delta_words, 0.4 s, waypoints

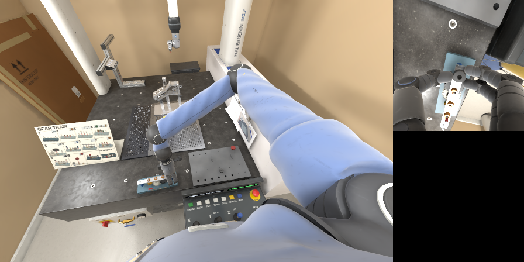R -156 807 349, 0 100 0, 40 0 -92, 21, tips 0 -22 157, 15 21 160, -15 20 159. Base. Camera 872, 0 75 66, 100 0 0

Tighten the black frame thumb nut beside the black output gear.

R left 1 up 1 near 1 ccw 45 close 4t500504500i500497499m500499499 B500500500
